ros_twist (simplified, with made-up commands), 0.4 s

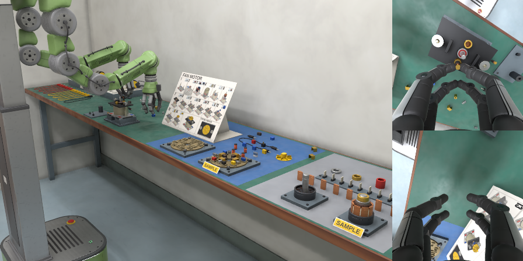R 518 -177 109, 0 0 -100, 89 45 0, 33, tips 19 -25 146, 18 25 146, -18 25 147, -18 -25 147. L 515 91 140, 0 0 -100, -45 89 0, 4, tips 19 10 146, 18 -10 146, -18 -4 145, -18 6 145. Base. Camera -548 -1906 641, 58 75 -30, 79 -62 -2

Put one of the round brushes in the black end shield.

right_twist: {linear: {x: 0.000, y: 0.000, z: 0.000}, angular: {x: 0.00, y: 0.00, z: 0.00}}
right_gripper: {position: 0.034}
right_thumb: {thumb_x: 0.000, thumb_y: 0.000, thumb_z: 0.000}
right_index: {index_x: 0.000, index_y: 0.000, index_z: 0.000}
right_middle: {middle_x: 0.000, middle_y: 0.000, middle_z: 0.000}
right_ring: {ring_x: 0.000, ring_y: 0.000, ring_z: 0.000}
left_twist: {linear: {x: -0.001, y: -0.001, z: -0.022}, angular: {x: 0.00, y: 0.00, z: 0.00}}
left_gripper: {position: 0.000}
left_thumb: {thumb_x: 0.000, thumb_y: 0.000, thumb_z: 0.000}
left_index: {index_x: 0.000, index_y: 0.000, index_z: 0.000}
left_middle: {middle_x: 0.000, middle_y: 0.000, middle_z: 0.000}
left_ring: {ring_x: 0.000, ring_y: 0.000, ring_z: 0.000}
cmd_vel: {linear: {x: 0.000, y: 0.000}, angular: {z: 0.000}}
